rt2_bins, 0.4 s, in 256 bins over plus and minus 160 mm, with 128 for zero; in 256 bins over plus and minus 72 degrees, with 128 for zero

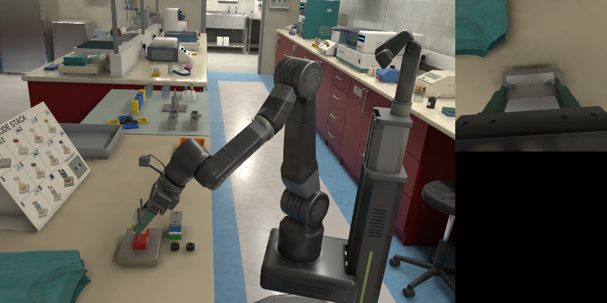R 472 342 92, 55 16 -82, 27 -96 0, 70. Base. Camera 65 1204 664, 20 -91 -37, -97 -23 4

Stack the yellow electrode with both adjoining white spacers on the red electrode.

0 128 128 106 128 128 128 107 128 128 128
